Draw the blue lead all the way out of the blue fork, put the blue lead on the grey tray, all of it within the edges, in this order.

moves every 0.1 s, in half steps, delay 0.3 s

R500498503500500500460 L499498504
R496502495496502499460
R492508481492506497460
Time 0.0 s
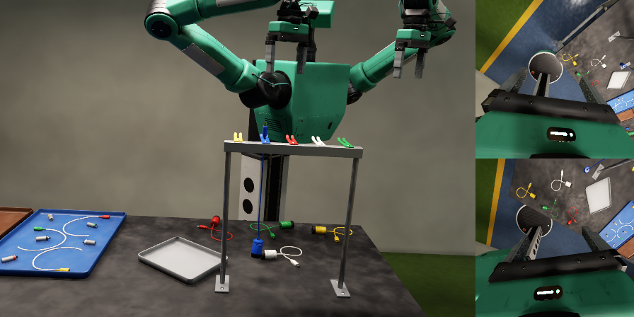C514 R533513543500600500423500436110e446479569 L624513561500600500424500435110e674471640

R483518462486510495460
R473526442480516493470 L500498503
R469528434474518491500
R470528433473520490500
R474526438473520492500
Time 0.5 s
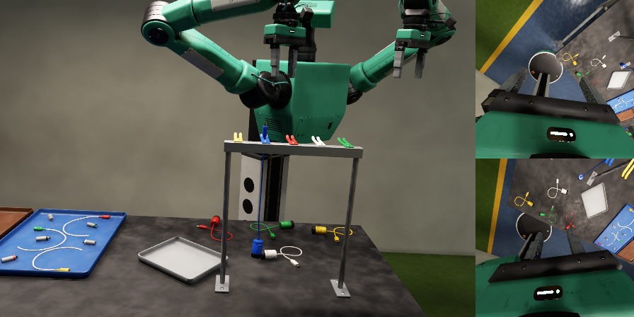C514 R530517535504599490418497442040e442487567 L624513562500600500424500435110e674471640

R477524440473520492500
R479522444473520492500
R478522449472520491500
R479520452473520490500
R481518456474520491500
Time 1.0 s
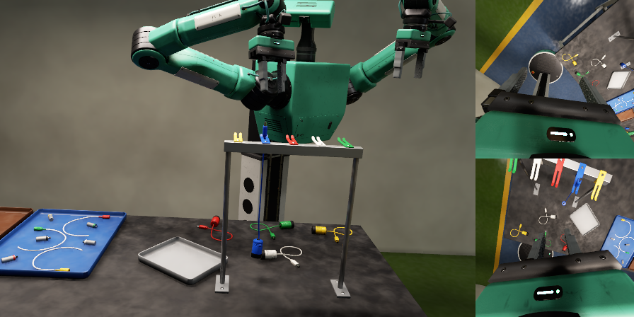C514 R523525516508593465409493460040e436503567 L624513561500600500424500435110e674471640

R486516459473520492500
R487514460472520491500
R489514464473520490500
R490512470474520491500
R491510476476518492500
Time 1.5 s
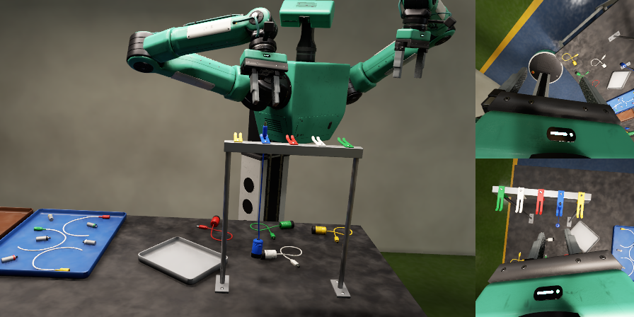C514 R518531503507581442402494480040e432504574 L624513561500600500424500435110e674471640

R494506481477516490500
R498504486480512493500
R498502493488510496500
R500500500494506498500
hold
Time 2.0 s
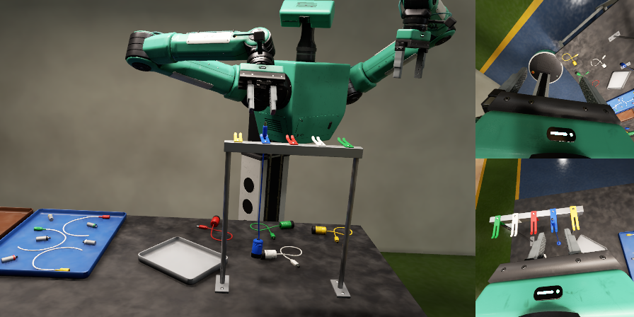C514 R516534495502566425400499496040e431503576 L624513561500600500424500435110e674471640

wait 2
R500496503
R500498500500500500492
R502504494
R505512484
R508518473
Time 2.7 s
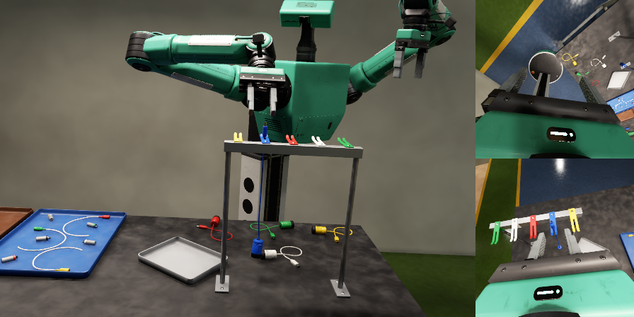C514 R516534495501564423400500499040e431503576 L624513561500600500424500435110e674471640

R507524468
R505524466
R504522471
R503516480
R500508490
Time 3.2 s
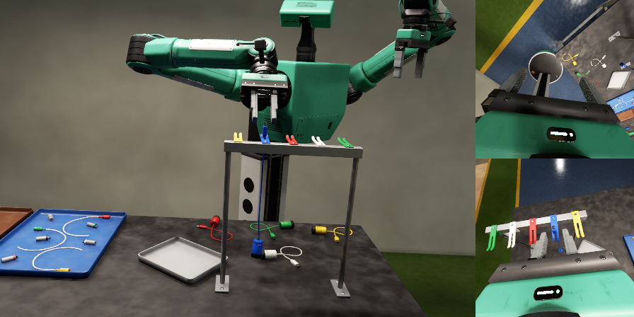C514 R517539487501565424400500499032e433506569 L624513561500600500424500435110e674471640

R500502497
R500498503
hold
R500496503500502500468
R500498503
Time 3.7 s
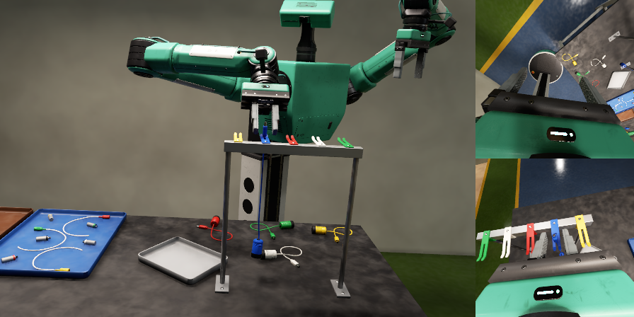C514 R518543483501564423400500499032e434508567 L624513562500600500424500435110e674471640

hold
hold
hold
hold
hold
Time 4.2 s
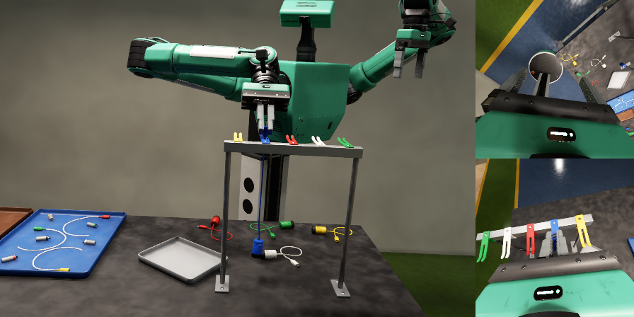C514 R518543483500564424400500500009e434508566 L624513561500600500424500435110e674471640

hold
R501496506
R500494507
hold
hold
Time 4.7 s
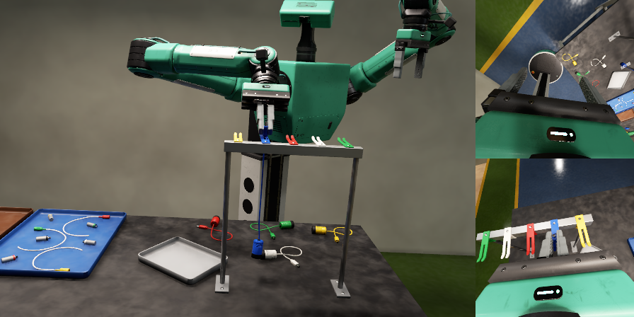C514 R518543483500564424400500500009e434508566 L624513561500600500424500435110e674471640

hold
hold
R502490504
R501480506
R500478510
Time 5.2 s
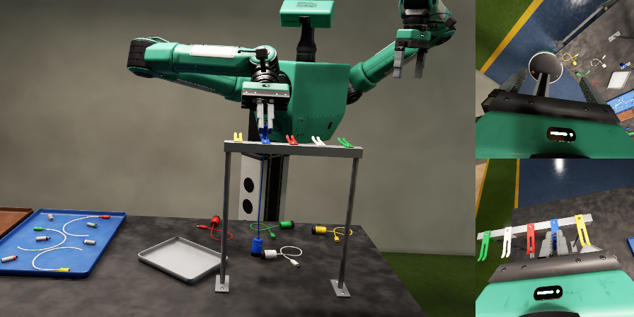C514 R518542483500564424400500500009e434508567 L624513561500600500424500435110e674471640

R500482517
R500488523498496499500
R501494528498492499500
R500496533500490500500
R498498533500486500500
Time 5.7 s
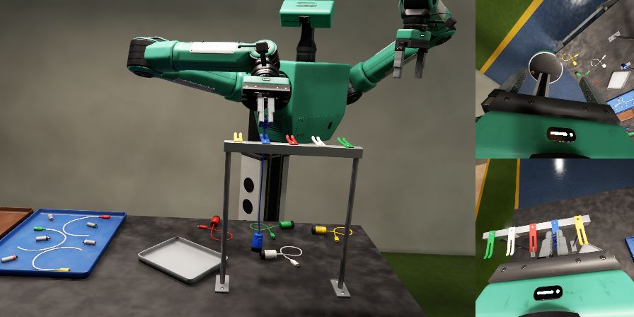C514 R518539486501564423400500499009e433507569 L624513561500600500424500435110e674471640

R489498532498482499500
R477496530498480499500
R466496529498478499500
R455498526498478499500
R450502520498478499500
